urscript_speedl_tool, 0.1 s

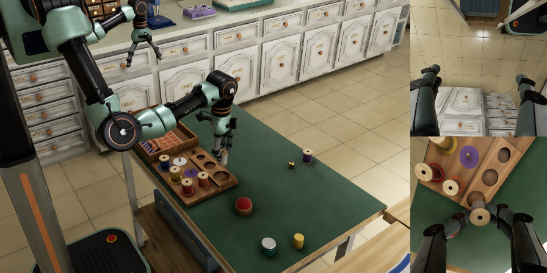R 36 714 966, 1 100 0, 39 0 92, 24, tips 0 -20 146, 12 19 146, -12 22 147. L -285 665 1606, 0 100 0, -84 0 -54, 126, tips 0 75 145, 12 -74 147, -12 -74 146. Base. Camera 827, -1 56 83, 100 2 0

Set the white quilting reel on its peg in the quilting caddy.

speedl(in_tool([0.144, 0.026, -0.001, 0.00, 0.00, 0.00]), a=5) # right
rq_move(237) # right
set_thumb([0.000, 0.012, -0.001]) # right
set_index([0.000, 0.000, 0.000]) # right
set_middle([0.000, 0.000, 0.000]) # right
speedl(in_tool([0.000, 0.000, 0.000, 0.00, 0.00, 0.00]), a=5) # left
rq_move(0) # left
set_thumb([0.000, 0.000, 0.000]) # left
set_index([0.000, 0.000, 0.000]) # left
set_middle([0.000, 0.000, 0.000]) # left
set_base([0.000, 0.000, 0.00])
